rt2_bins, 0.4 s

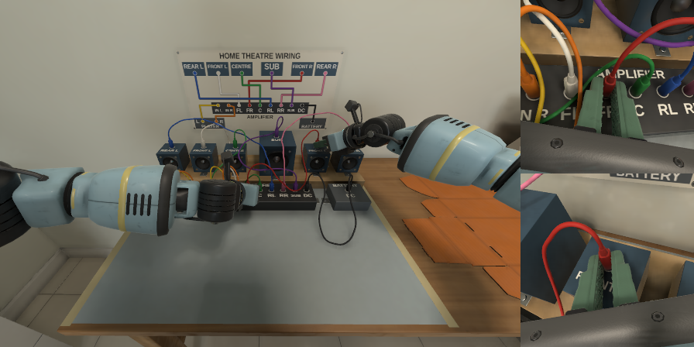R 797 -199 128, 71 43 -55, 52 -86 0, 11. L 655 41 57, 80 -20 -56, -23 -97 2, 11. Base. Head 0 37. Camera 231 0 427, 80 0 -60, 0 -100 0

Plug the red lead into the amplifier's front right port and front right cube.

0 128 128 128 128 128 128 195 128 128 129 128 128 128 195 128 128 128 128 128
